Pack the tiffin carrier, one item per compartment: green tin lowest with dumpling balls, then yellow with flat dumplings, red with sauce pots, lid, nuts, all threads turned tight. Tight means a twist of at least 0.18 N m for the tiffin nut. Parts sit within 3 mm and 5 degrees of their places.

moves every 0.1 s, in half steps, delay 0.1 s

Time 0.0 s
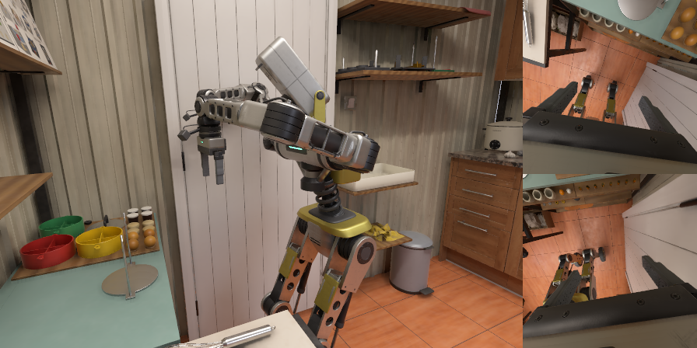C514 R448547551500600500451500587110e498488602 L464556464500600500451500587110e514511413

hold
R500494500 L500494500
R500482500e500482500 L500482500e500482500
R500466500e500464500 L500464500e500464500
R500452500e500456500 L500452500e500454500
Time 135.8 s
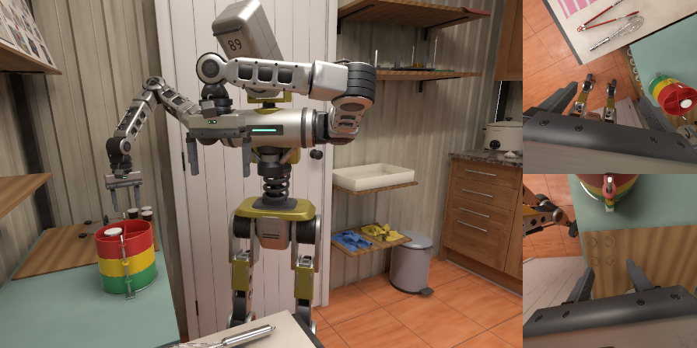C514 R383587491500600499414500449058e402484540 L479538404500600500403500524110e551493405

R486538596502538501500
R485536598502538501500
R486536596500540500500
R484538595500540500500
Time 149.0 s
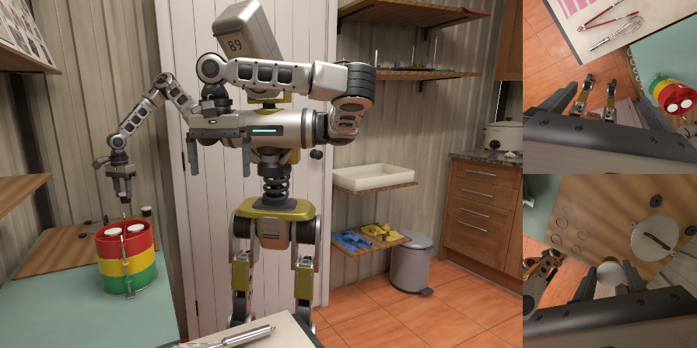C514 R367584518500600500408500538046e411479546 L479538404500600500403500524110e551493405

R531454406
R531462402
R533470398e480482459
R536480397
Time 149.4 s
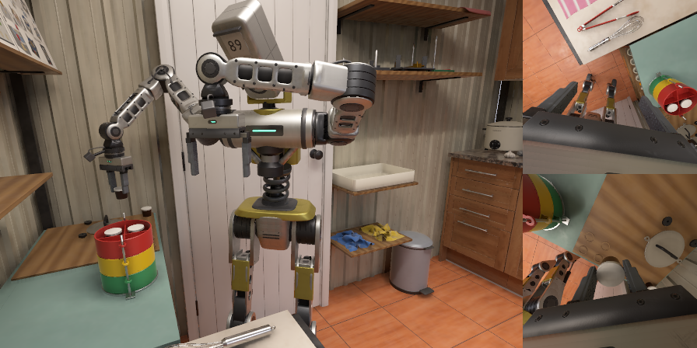C514 R374573497500600500408500538046e411474540 L479538404500600500403500524110e551493405

R536486397
R535494394
R535500394
R535502394e454518430
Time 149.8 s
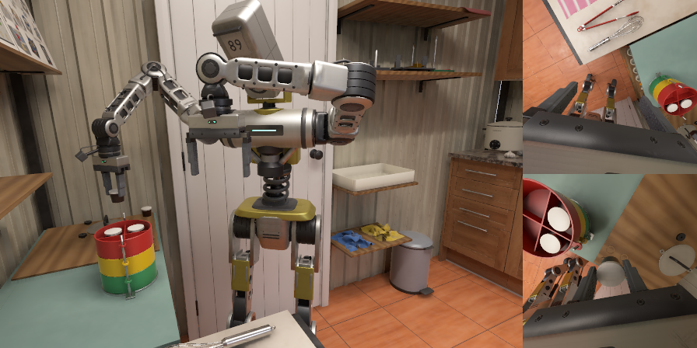C514 R382570475500600500408500538046e404473529 L479538404500600500403500524110e551493405

R533504393e455520424
R533504393e460524420
R533506393e467524414
R533512398e477520406
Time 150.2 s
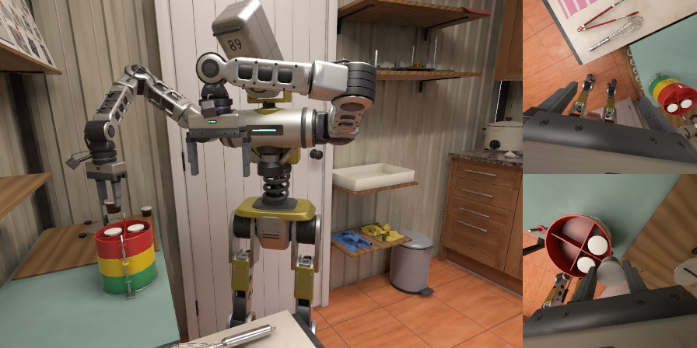C514 R390571452500600500408500538046e394477512 L479538404500600500403500524110e551493405

R530520408e490514403
R522528433
R512532459
R503520481
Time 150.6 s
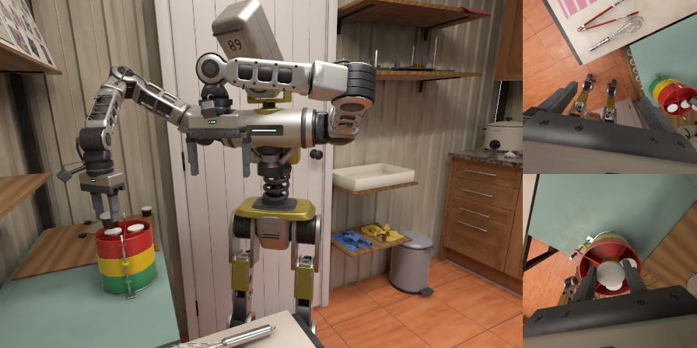C514 R397576432500600501408500538046e392481490 L479538403500600500403500524110e551493405

R500506496
hold
hold
hold
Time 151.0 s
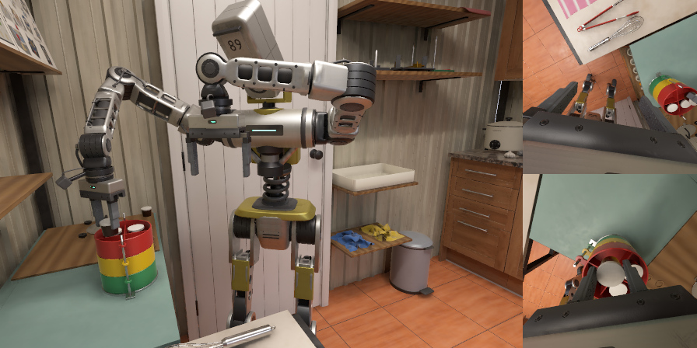C514 R397578431500600500408500538046e392481489 L479538404500600500403500524110e551493405

R498516499
R498532499
R499540502
R499540502
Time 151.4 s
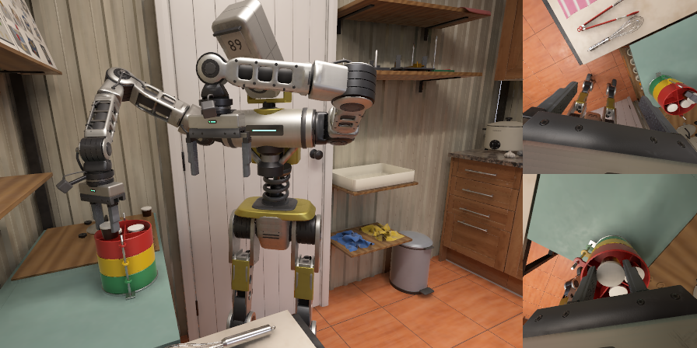C514 R397581431500600500408500538046e391482488 L479538404500600500403500524110e551493405

R500538500
R500534500
R500524500500498500500
R500516500
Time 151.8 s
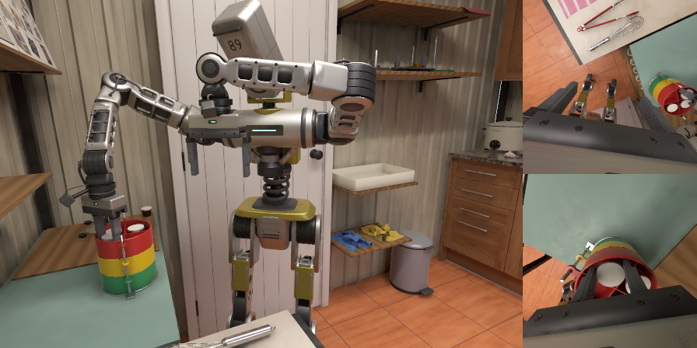C514 R397590431500600500408500538046e390486484 L479538404500600500403500524110e551493405

R501508498500500500500
R500502500500500500504
hold
hold
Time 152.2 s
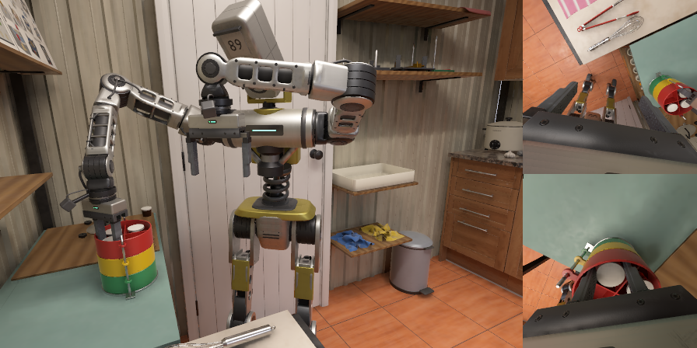C514 R397592431500600500407500538050e390487483 L479538404500600500403500524110e551493405

hold
R500476500
R499452502
R496434516e508470546
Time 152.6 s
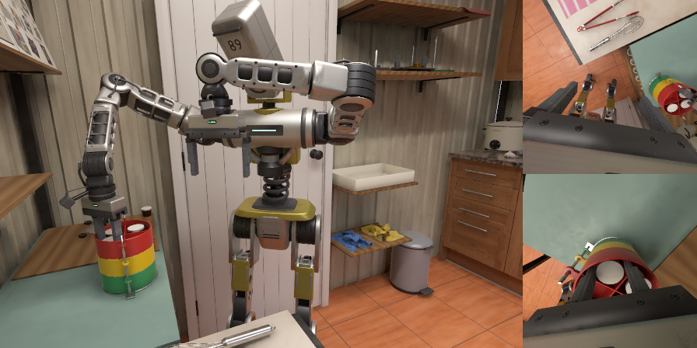C514 R397588431500600500407500538050e390486484 L479538403500600500403500524110e551493405

R494430535500504500508
R488444565500520500500
R481466591502534501500e514474594
R478484603503538499500e525470588
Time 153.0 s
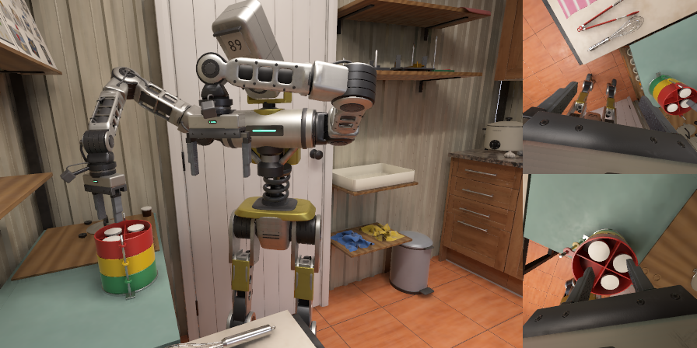C514 R395576441500600499411500546058e391480498 L479538403500600500403500524110e551493405

R479496606503536499500e534468580
R479506606502534501500e540468569
R478512607502534501500e542468559
R478516607500534500500e540474549
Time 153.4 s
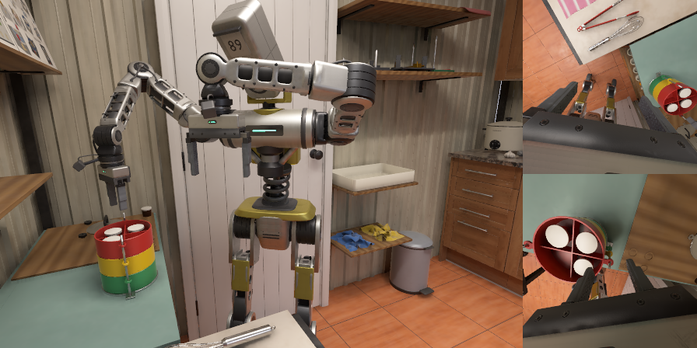C514 R390575464500600500427500568058e398474516 L479538404500600500403500524110e551493405

R477520605500536500500e538478541
R478524603502536501500
R478528603502534501500
R479532601502534501500
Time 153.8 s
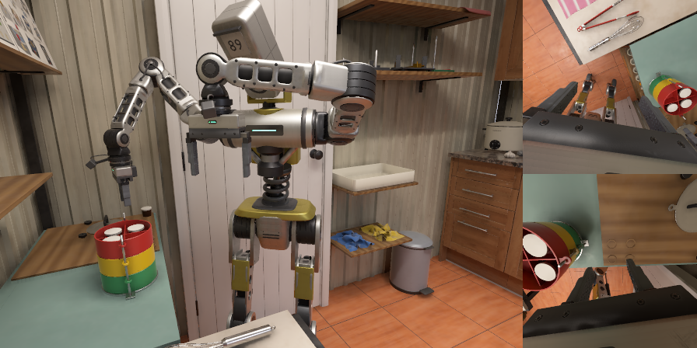C514 R384581489500600499450501586058e407469528 L479538403500600500403500524110e551493405

R479532601502534501500
R479532601503532499500
R479532601500532500500
R479532601500534500500
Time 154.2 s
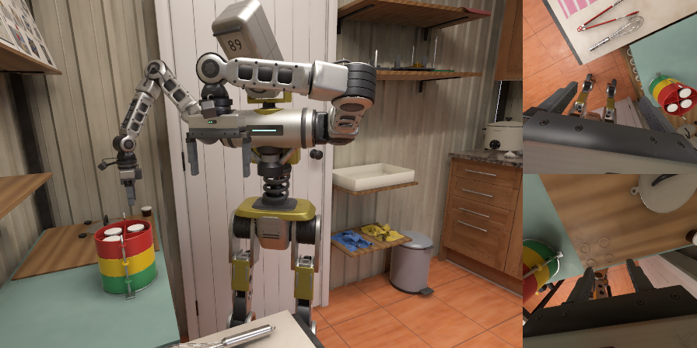C514 R380587508500600500470500595058e409471533 L479538404500600500403500524110e551493405

R479532601502534501500
R479532601502534501500
R479532601502534501500
R481532602503532499500
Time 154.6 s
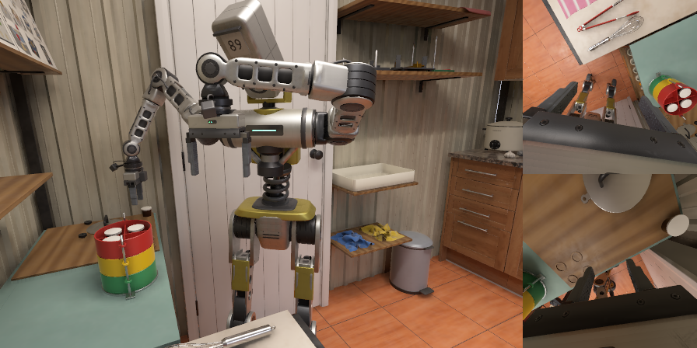C514 R374595533500600500498500600058e410479545 L479538404500600500403500524110e551493405

R480532599501532498500
R480532599500534500500
R480534599502536501500
R481540593502534501500
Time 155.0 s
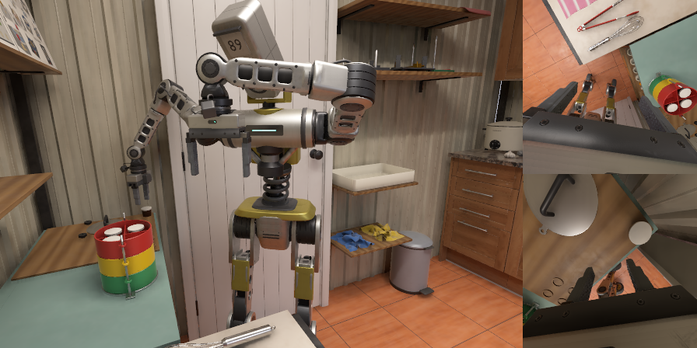C514 R370602555500600500524500597058e412489554 L479538404500600500403500524110e551493405

R481544582502530501500
R487544558502520501500
R493538532
R496522512
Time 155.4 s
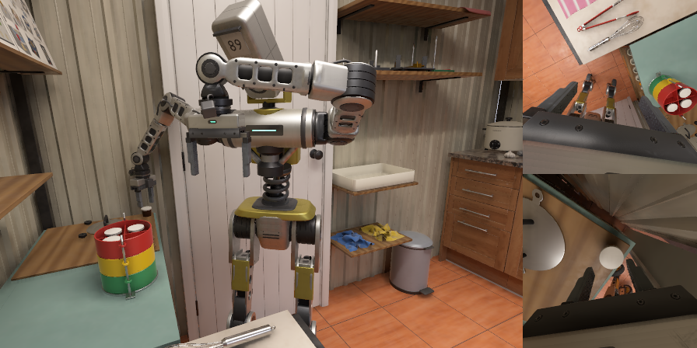C514 R367612568500600500539500592058e411501558 L479538404500600500403500524110e551493405

hold
R500500500
hold
hold
R500512500e495506497
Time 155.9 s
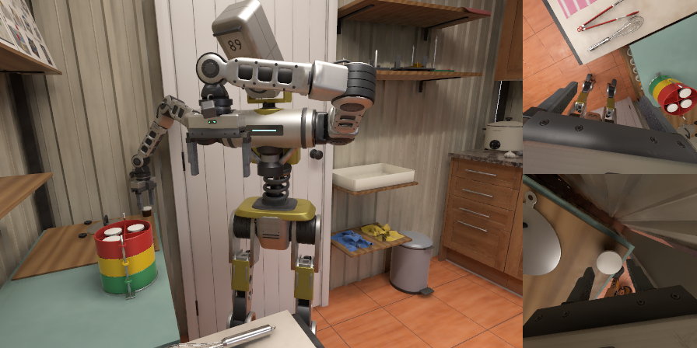C514 R367613568500600501538500592058e411501558 L479538404500600500403500524110e551493405

R499522502e492516498
R499526502498498499500e495522502
R500522500e497516501
R500512500500500500500e496508498
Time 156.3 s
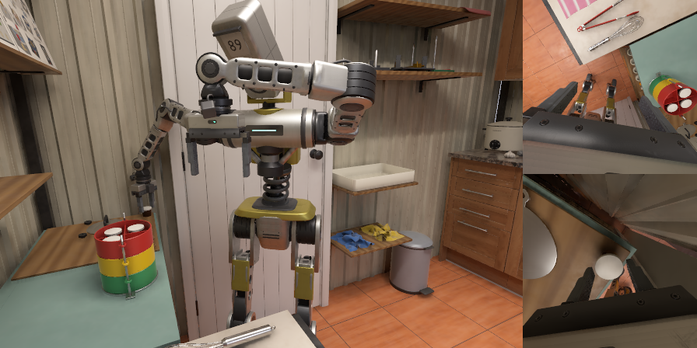C514 R367618568500600500538500593058e409505558 L479538404500600500403500524110e551493405

hold
R500500500
R500500500500500500486
hold
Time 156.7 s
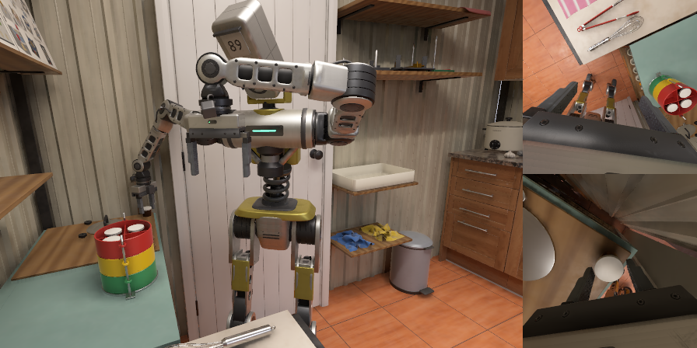C514 R367618568500600500538500593058e409506558 L479538404500600500403500524110e551493405

hold
hold
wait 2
R504480487
R511460470
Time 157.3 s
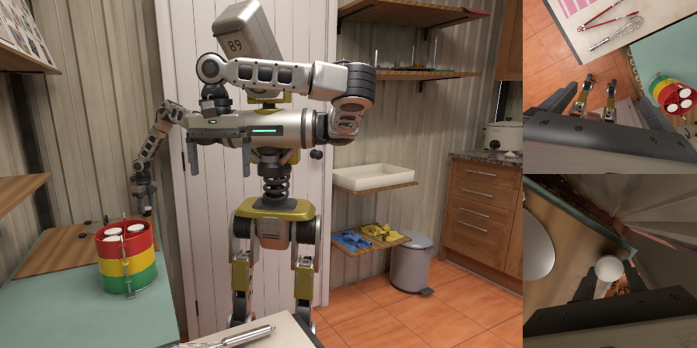C514 R367617567500600500538500593046e409504558 L479538404500600500403500524110e551493405

R520452445
R528452422
R530454408
R531456406
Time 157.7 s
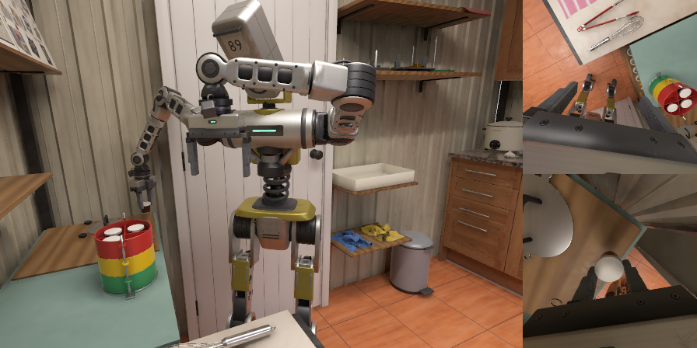C514 R371607555500600500538500593046e409493553 L479538404500600500403500524110e551493405

R534456405
R534456405
R532458404e492442431
R532458404
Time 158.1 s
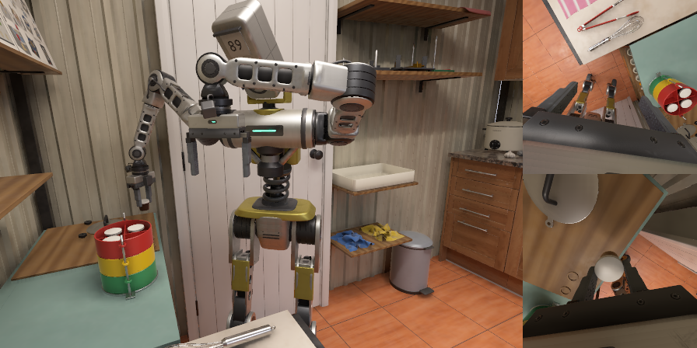C514 R380597531500600500538500593046e407475537 L479538404500600500403500524110e551493405

R532458404
R531458406
R531456406
R530458408
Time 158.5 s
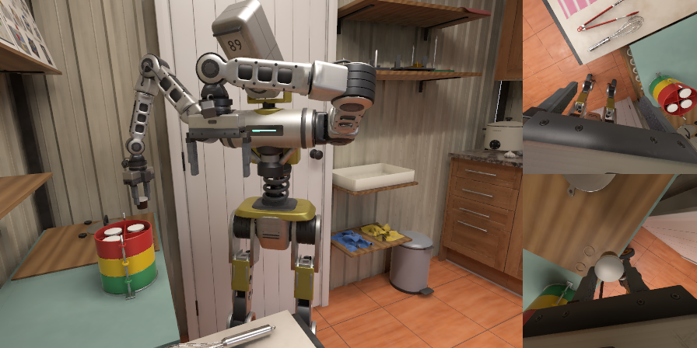C514 R386589513500600501538499593046e408467525 L479538404500600500403500524110e551493405

R528464418e521472466
R523470431e519490516
R519472440e515502541
R520468429e508506533
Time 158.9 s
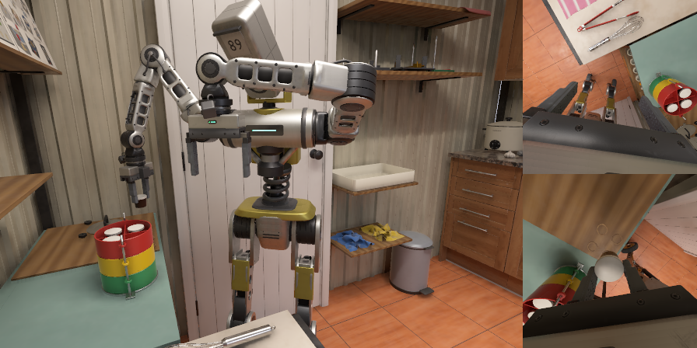C514 R393580495500600500537500593046e413461520 L479538404500600500403500524110e551493405

R528464413e498508521
R532464404e482518513
R534470401e462532508
R533476398e442548496
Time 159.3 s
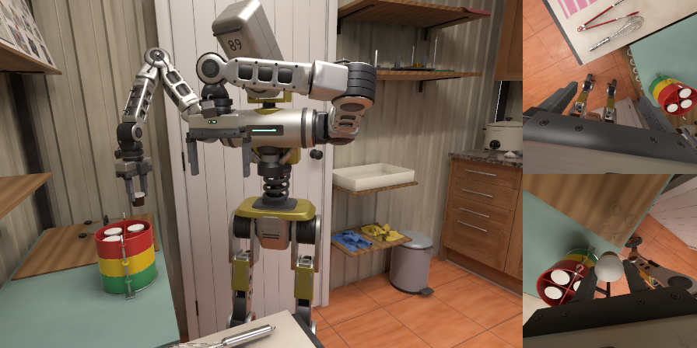C514 R399574478500600501537499593046e412462522 L479538403500600500403500524110e551493405

R533482398e428562480
R534490396e431556450
R534498396
R533510398
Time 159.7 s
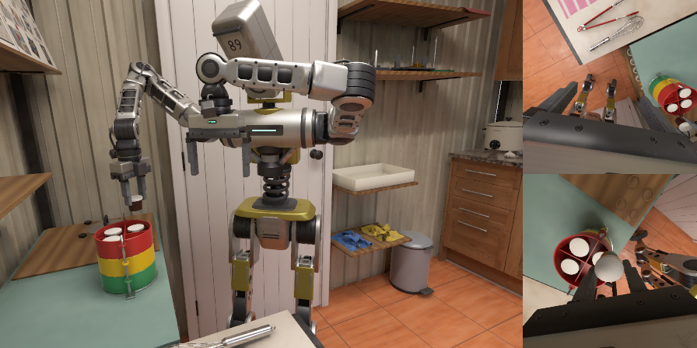C514 R406570456500600501538499593046e398474517 L479538404500600500403500524110e551493405

R531520406
R526530430
R516536459
R507526481
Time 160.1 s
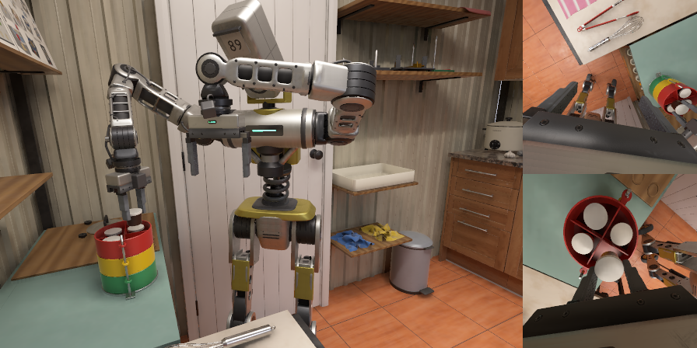C514 R412575439500600501538499593046e393478496 L479538403500600500403500524110e551493405

hold
hold
hold
R500502500
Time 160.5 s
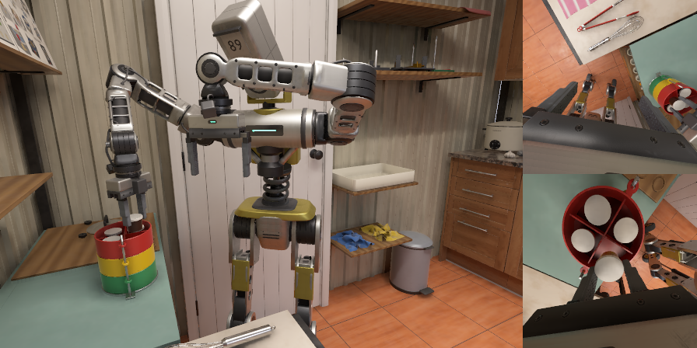C514 R413578437500600500538500593046e393479491 L479538404500600500403500524110e551493405

hold
R500500500
hold
R500500500
R500512500
R497528501500502500500
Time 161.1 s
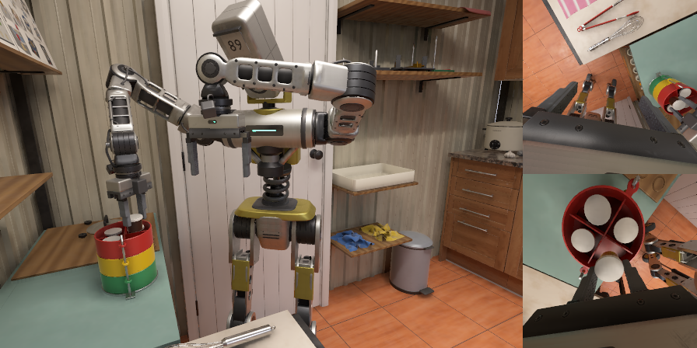C514 R413578437500600500538500593046e393479491 L479538404500600500403500524110e551493405

R497538501
R500540500
R500538500
R500534500
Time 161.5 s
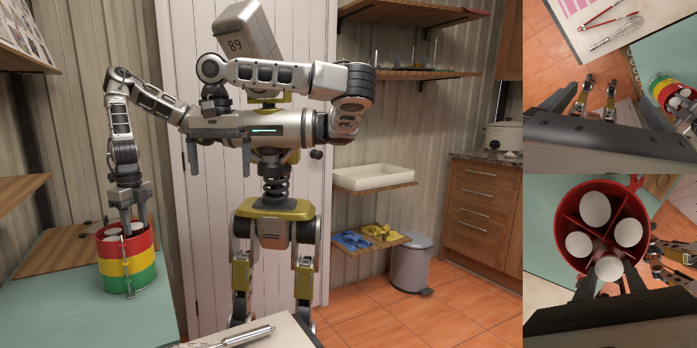C514 R413586437500600500538500592046e392482485 L479538404500600500403500524110e551493405

R500526500
R500518500e504500482
R500510500e504498487
R500502500499500502504e502498496
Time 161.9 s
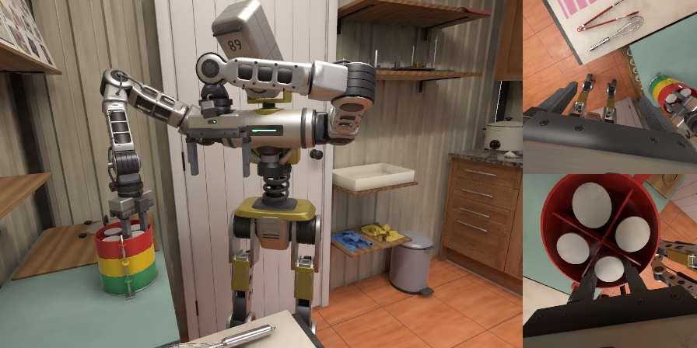C514 R413591438500600500538500592046e392483482 L479538404500600500403500524110e551493405

R500500500
R500500500500500500500
hold
hold
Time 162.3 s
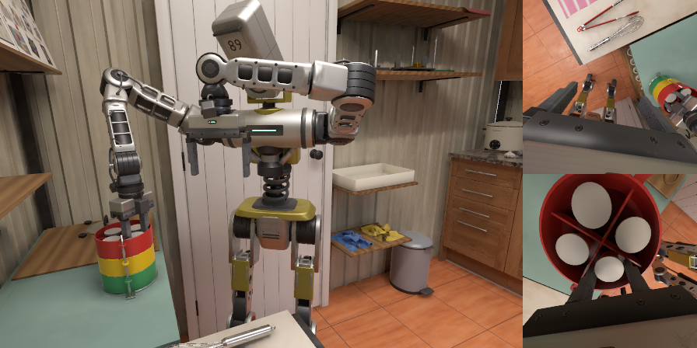C514 R413592437500600500538500592050e392483482 L479538404500600500403500524110e551493405

R500476500
R498452504
R489436517
R475434532500494500490
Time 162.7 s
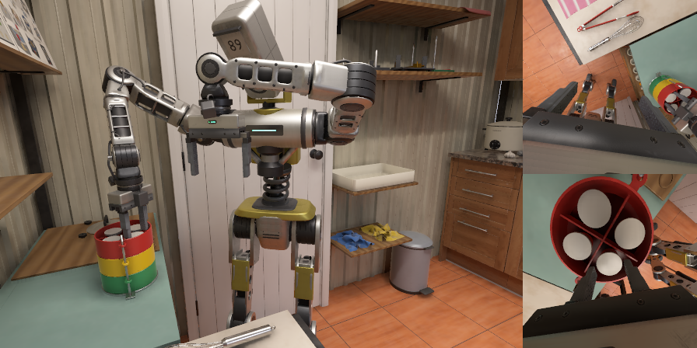C514 R412583439500600500539500592050e392480490 L479538403500600500403500524110e551493405

R458448553500470500500
R445470571502446501500e499508609
R440486580502438501500e513502600
R436492584502442501500e524490590
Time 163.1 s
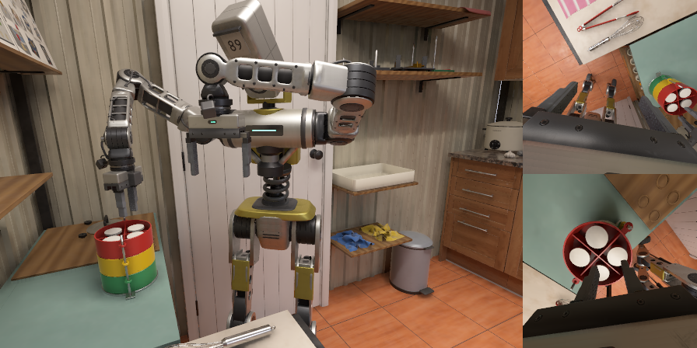C514 R401575452500600499507501600040e392481513 L479538404500600500403500524110e551493405

R434496588502444501500e534484580
R433498590502446501500
R431500589502446501500
R432502587502444501500
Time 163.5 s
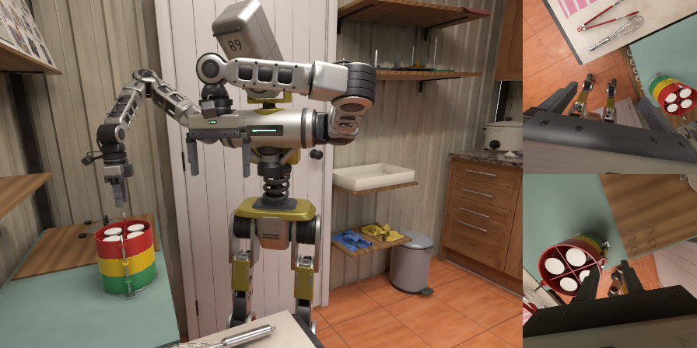C514 R387574471501600499467501594040e399478529 L479538404500600500403500524110e551493405

R432508587501444503500
R432516587501444503500
R433524585504444502500
R436530584504444502500
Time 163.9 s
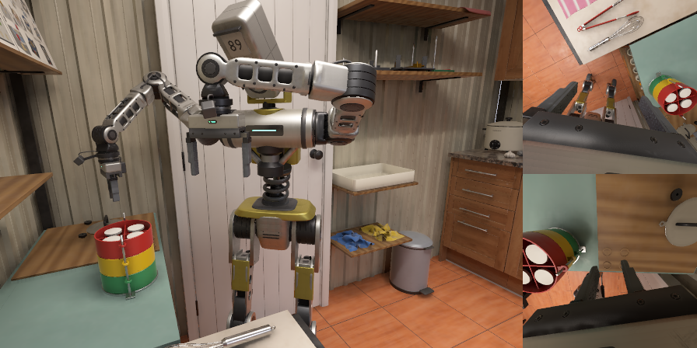C514 R374577487500600499435501576040e403480538 L479538404500600500403500524110e551493405

R438538581502444501500
R438544579502446501500
R441548578502446501500
R442552576501446503500
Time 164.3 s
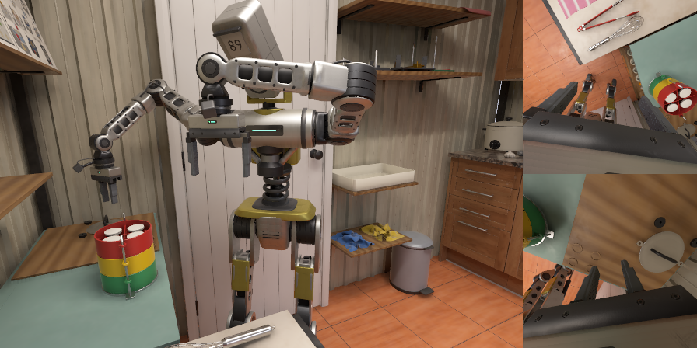C514 R359587506501600500408501539040e402489544 L479538404500600500403500524110e551493405

R443554574499446502500
R443554574500446500500
R443552574502446501500
R444552573501446503500
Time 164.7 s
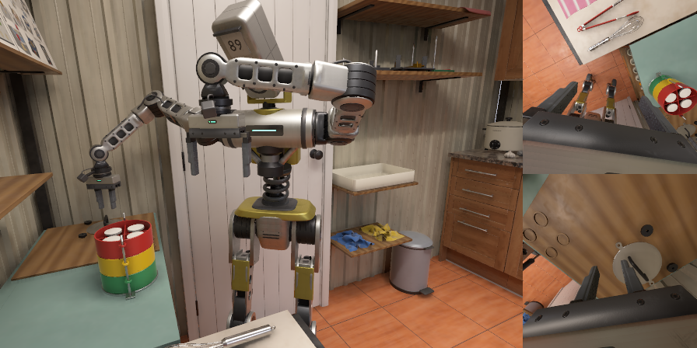C514 R346599522501600500400501500040e399500546 L479538404500600500403500524110e551493405

R446550569501448503500
R450546565502452501500
R462536550502462501500
R472522533501474503500
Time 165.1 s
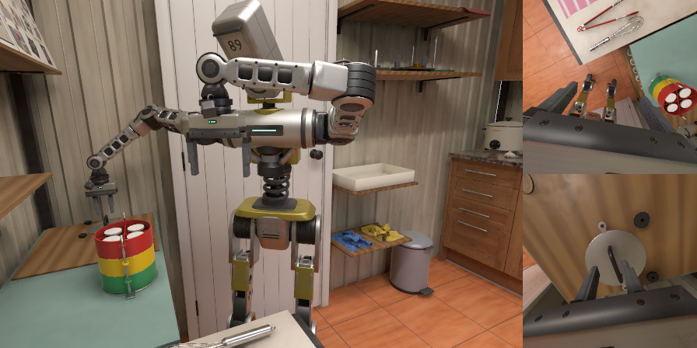C514 R337608534501600500405501469040e395510545 L479538404500600500403500524110e551493405

R486510515
R496502504500496500500
hold
R500500500
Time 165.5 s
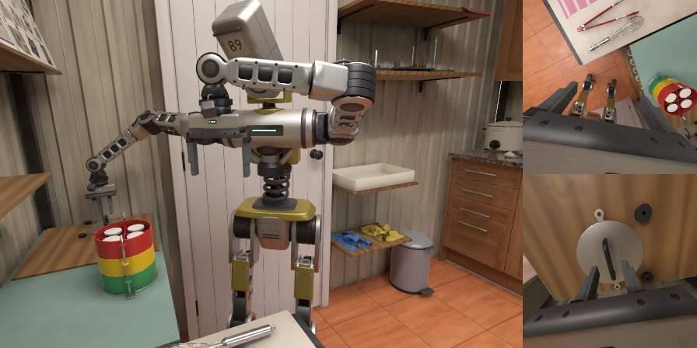C514 R334610537500600500408500461040e394514544 L479538404500600500403500524110e551493405

hold
hold
R499514502
R501528503
R502534501
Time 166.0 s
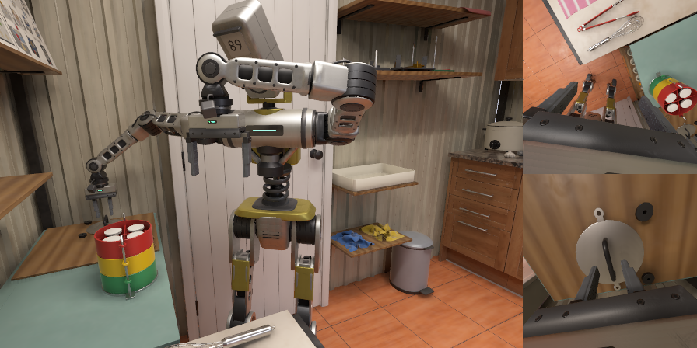C514 R334612538500600500408500461040e393515543 L479538404500600500403500524110e551493405

R500528500
R500516500
hold
R500500500
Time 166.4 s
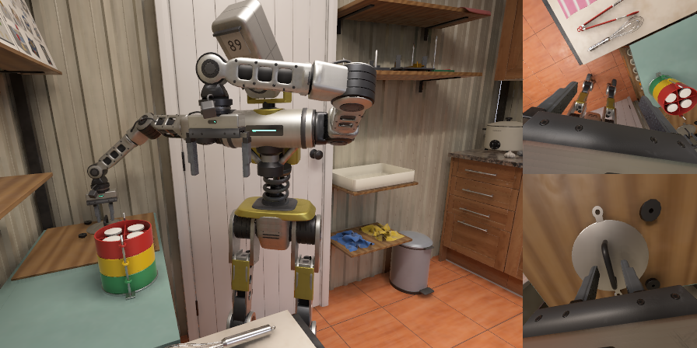C514 R334617538500600500408500461040e392519542 L479538404500600500403500524110e551493405

R500500500500500500460
hold
hold
hold
